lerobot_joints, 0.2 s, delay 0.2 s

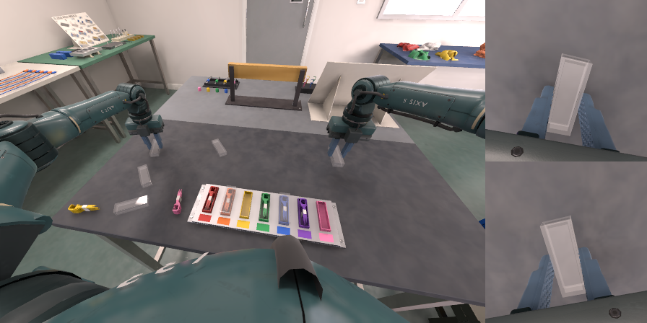R joints 97 25 -110 63 -76 78 31, 587 -191 78, -1 0 -100, 7 -100 0, 30. L joints 73 53 -77 57 -99 84 26, 541 474 20, 0 1 -100, 40 -92 -1, 30. Torso joints 390. Base. Head 13 46. Camera 108 18 469, 68 16 -72, 22 -97 0
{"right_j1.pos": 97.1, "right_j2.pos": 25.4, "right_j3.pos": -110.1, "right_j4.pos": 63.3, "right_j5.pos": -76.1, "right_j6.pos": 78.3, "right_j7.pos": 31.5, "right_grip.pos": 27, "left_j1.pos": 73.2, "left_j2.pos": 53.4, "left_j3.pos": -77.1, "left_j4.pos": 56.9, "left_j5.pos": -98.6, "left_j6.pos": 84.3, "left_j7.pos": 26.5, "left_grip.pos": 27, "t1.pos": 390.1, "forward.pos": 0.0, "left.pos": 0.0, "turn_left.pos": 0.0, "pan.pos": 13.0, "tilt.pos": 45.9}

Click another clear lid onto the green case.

{"right_j1.pos": 97.1, "right_j2.pos": 25.4, "right_j3.pos": -110.1, "right_j4.pos": 63.3, "right_j5.pos": -76.1, "right_j6.pos": 78.3, "right_j7.pos": 31.5, "right_grip.pos": 19, "left_j1.pos": 77.2, "left_j2.pos": 56.2, "left_j3.pos": -76.1, "left_j4.pos": 65.8, "left_j5.pos": -98.4, "left_j6.pos": 90.2, "left_j7.pos": 31.9, "left_grip.pos": 19, "t1.pos": 390.1, "forward.pos": 0.2, "left.pos": 0.3, "turn_left.pos": 0.0, "pan.pos": 13.0, "tilt.pos": 45.9}
